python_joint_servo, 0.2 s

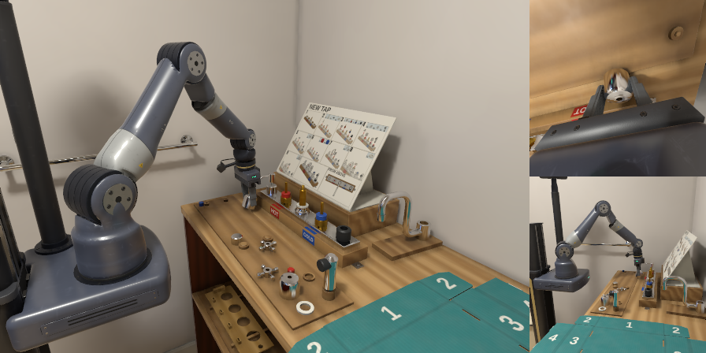R joints -27 50 80 -3 46 29, 523 231 41, 9 0 -100, -1 100 0, 46. Torso joints 550. Base. Camera 51 -730 510, 46 82 -34, 87 -49 -1
arm.servo_j([-0.478, 0.870, 1.395, -0.052, 0.797, 0.506])
arm.gripper.move(0.046)
torso.move(0.550)
base.move(0.000, 0.000, 0.000)

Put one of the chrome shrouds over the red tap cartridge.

arm.servo_j([-0.475, 0.792, 1.400, -0.064, 0.856, 0.508])
arm.gripper.move(0.040)
